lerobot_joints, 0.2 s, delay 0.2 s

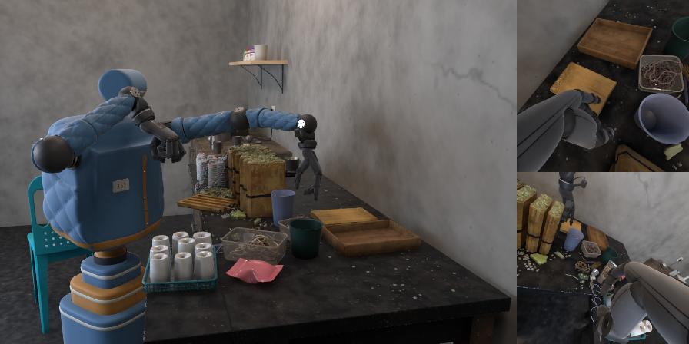R joints 108 36 -61 128 -101 104 -108, 440 -101 1082, 0 0 -100, 96 26 0, 7, tips 17 30 108, 25 62 109, 6 44 75, -13 41 67. L joints 116 27 -118 40 123 -78 28, 686 284 958, -44 -34 -83, -84 -17 52, 39, tips 24 -42 123, 31 -119 117, 6 -75 125, -15 -72 121. Torso joints 259. Camera 1404 -1068 1360, -53 81 -22, 84 55 0
{"right_j1.pos": 107.7, "right_j2.pos": 35.5, "right_j3.pos": -60.6, "right_j4.pos": 127.7, "right_j5.pos": -100.8, "right_j6.pos": 103.6, "right_j7.pos": -108.2, "right_grip.pos": 7, "right_thumb_x.pos": 17.3, "right_thumb_y.pos": 30.1, "right_thumb_z.pos": 107.6, "right_index_x.pos": 25.4, "right_index_y.pos": 62.5, "right_index_z.pos": 109.2, "right_middle_x.pos": 5.6, "right_middle_y.pos": 43.9, "right_middle_z.pos": 74.9, "right_ring_x.pos": -13.1, "right_ring_y.pos": 40.5, "right_ring_z.pos": 66.7, "left_j1.pos": 115.6, "left_j2.pos": 26.7, "left_j3.pos": -117.6, "left_j4.pos": 40.4, "left_j5.pos": 122.9, "left_j6.pos": -77.6, "left_j7.pos": 28.3, "left_grip.pos": 41, "left_thumb_x.pos": 23.9, "left_thumb_y.pos": -41.7, "left_thumb_z.pos": 122.7, "left_index_x.pos": 30.5, "left_index_y.pos": -119.3, "left_index_z.pos": 117.1, "left_middle_x.pos": 5.6, "left_middle_y.pos": -75.0, "left_middle_z.pos": 124.7, "left_ring_x.pos": -14.9, "left_ring_y.pos": -72.3, "left_ring_z.pos": 120.8, "t1.pos": 259.0}

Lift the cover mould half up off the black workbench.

{"right_j1.pos": 107.7, "right_j2.pos": 35.6, "right_j3.pos": -60.6, "right_j4.pos": 127.7, "right_j5.pos": -100.8, "right_j6.pos": 103.6, "right_j7.pos": -108.2, "right_grip.pos": 7, "right_thumb_x.pos": 17.3, "right_thumb_y.pos": 30.6, "right_thumb_z.pos": 108.2, "right_index_x.pos": 25.2, "right_index_y.pos": 62.5, "right_index_z.pos": 109.2, "right_middle_x.pos": 5.6, "right_middle_y.pos": 43.9, "right_middle_z.pos": 74.5, "right_ring_x.pos": -13.2, "right_ring_y.pos": 40.7, "right_ring_z.pos": 66.7, "left_j1.pos": 108.4, "left_j2.pos": 22.8, "left_j3.pos": -115.3, "left_j4.pos": 35.1, "left_j5.pos": 122.6, "left_j6.pos": -76.9, "left_j7.pos": 26.5, "left_grip.pos": 41, "left_thumb_x.pos": 23.6, "left_thumb_y.pos": -40.9, "left_thumb_z.pos": 123.4, "left_index_x.pos": 30.9, "left_index_y.pos": -119.9, "left_index_z.pos": 117.1, "left_middle_x.pos": 5.6, "left_middle_y.pos": -74.4, "left_middle_z.pos": 125.0, "left_ring_x.pos": -14.8, "left_ring_y.pos": -72.7, "left_ring_z.pos": 121.1, "t1.pos": 259.1}
